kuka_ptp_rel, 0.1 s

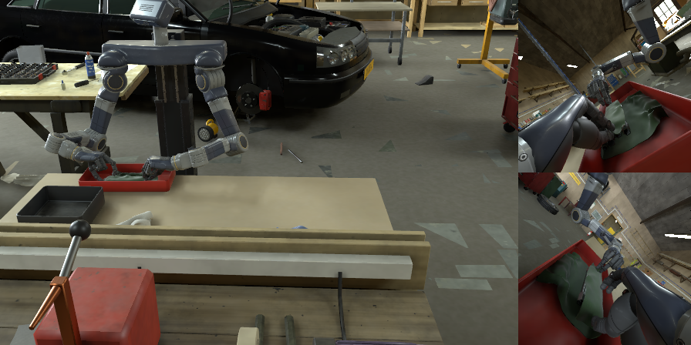R joints 68 27 -55 90 89 -98 -88, 416 -177 872, 19 46 -87, -4 89 46, 51, tips 15 14 124, 24 80 126, 6 80 125, -10 40 66, -21 39 59. L joints 46 27 -67 87 96 -72 -77, 412 -16 866, -1 -60 -80, 0 80 -60, 0, tips 15 -37 126, 25 -46 124, 6 -44 124, -10 -43 56, -22 -42 51. Torso joints 559. Base. Camera 2220 527 1744, -90 -5 -43, -5 100 -1

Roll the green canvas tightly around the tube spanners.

L: GRIP(0.5)
